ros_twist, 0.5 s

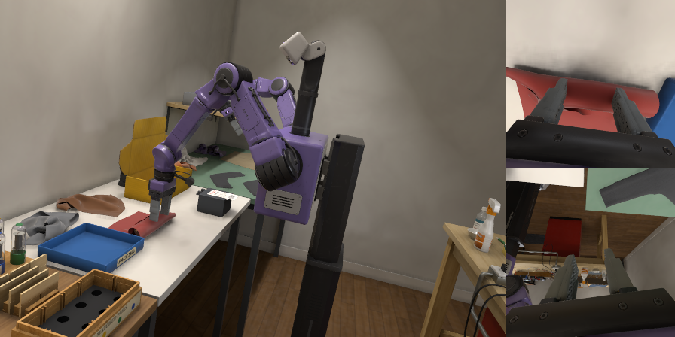R 381 -513 298, -65 -4 -76, 22 -96 -14, 40. L 448 123 64, 0 0 -100, 2 100 0, 66. Base. Camera -79 1309 554, 19 -96 -22, -96 -23 17

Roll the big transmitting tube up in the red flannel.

right_twist: {linear: {x: 0.000, y: 0.000, z: 0.000}, angular: {x: 0.00, y: 0.00, z: 0.00}}
right_gripper: {position: 0.040}
left_twist: {linear: {x: 0.031, y: 0.000, z: 0.002}, angular: {x: 0.00, y: 0.00, z: 0.00}}
left_gripper: {position: 0.066}
cmd_vel: {linear: {x: 0.000, y: 0.000}, angular: {z: 0.000}}
